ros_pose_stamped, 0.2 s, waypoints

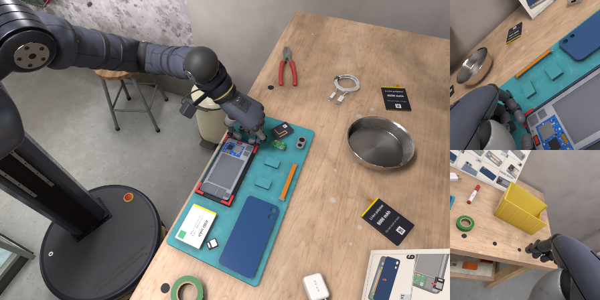R 373 13 280, 0 0 -100, 100 0 0, 96, tips 15 -12 123, 21 106 124, 4 106 125, -13 107 122, -28 104 102. L 398 506 30, 0 0 -100, -91 -40 0, 7, tips 18 -31 106, 18 -63 108, 7 -43 74, -10 -40 66, -22 -39 59. Base. Camera 700 217 616, -45 33 -83, 66 75 -6
right_pose: {position: {x: 0.3730, y: 0.0131, z: 0.2804}, orientation: {x: -0.707, y: -0.707, z: 0.000, w: 0.001}}
right_gripper: {position: 0.0960}
right_thumb: {thumb_x: 0.0149, thumb_y: -0.0120, thumb_z: 0.1231}
right_index: {index_x: 0.0211, index_y: 0.1056, index_z: 0.1242}
right_middle: {middle_x: 0.0039, middle_y: 0.1063, middle_z: 0.1253}
right_ring: {ring_x: -0.0126, ring_y: 0.1067, ring_z: 0.1216}
right_little: {little_x: -0.0282, little_y: 0.1044, little_z: 0.1022}
left_pose: {position: {x: 0.3979, y: 0.5056, z: 0.0303}, orientation: {x: -0.838, y: 0.546, z: -0.002, w: 0.002}}
left_gripper: {position: 0.0068}
left_thumb: {thumb_x: 0.0178, thumb_y: -0.0314, thumb_z: 0.1061}
left_index: {index_x: 0.0179, index_y: -0.0631, index_z: 0.1075}
left_middle: {middle_x: 0.0065, middle_y: -0.0433, middle_z: 0.0744}
left_ring: {ring_x: -0.0100, ring_y: -0.0405, ring_z: 0.0656}
left_little: {little_x: -0.0216, little_y: -0.0392, little_z: 0.0590}
base: {forward: 0.0000, left: 0.0000, turn_left: 0.000}

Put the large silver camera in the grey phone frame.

right_pose: {position: {x: 0.3728, y: 0.0130, z: 0.2805}, orientation: {x: -0.707, y: -0.707, z: 0.000, w: 0.000}}
left_pose: {position: {x: 0.3940, y: 0.5129, z: 0.0360}, orientation: {x: -0.838, y: 0.546, z: -0.001, w: 0.001}}
left_gripper: {position: 0.0067}
left_thumb: {thumb_x: 0.0178, thumb_y: -0.0312, thumb_z: 0.1062}
left_index: {index_x: 0.0183, index_y: -0.0623, index_z: 0.1076}
left_middle: {middle_x: 0.0065, middle_y: -0.0434, middle_z: 0.0737}
left_ring: {ring_x: -0.0100, ring_y: -0.0406, ring_z: 0.0649}
left_little: {little_x: -0.0214, little_y: -0.0392, little_z: 0.0591}
base: {forward: -0.0005, left: 0.0000, turn_left: 0.000}
